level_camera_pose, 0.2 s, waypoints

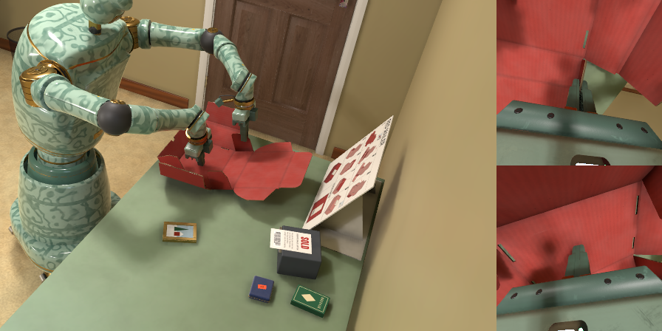R -2 1054 1411, 16 95 26, 31 -30 90, 0. L 137 996 1507, 16 99 -4, 32 -1 95, 3. Base. Camera 1830, 9 59 80, 99 -15 0
R499763603516595526531470590000 L534749627516599496532499595003 B500500500

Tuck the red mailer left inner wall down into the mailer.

R500765602517595526532470590000 L526749629513599495533500594004
